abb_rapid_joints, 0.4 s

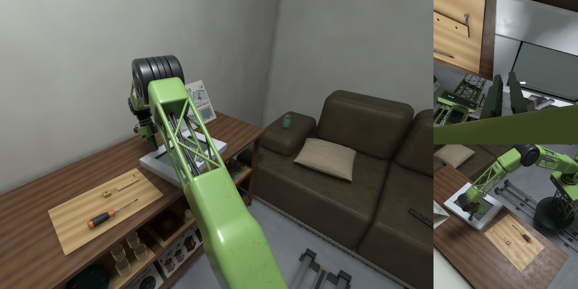R joints -6 53 72 -3 80 -50, 940 74 111, -41 -9 -91, 77 -57 -29, 14. Torso joints 598. Camera 20 158 738, 75 -35 -56, -42 -91 0
MoveAbsJ [-5.6,53.1,71.8,-2.8,79.7,-49.6], vmax, fine, tool0;
g_MoveTo 14.0;
Set_torso [597.6];

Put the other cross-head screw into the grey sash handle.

MoveAbsJ [-12.5,61.7,57.2,-4.7,99.4,-17.6], vmax, fine, tool0;
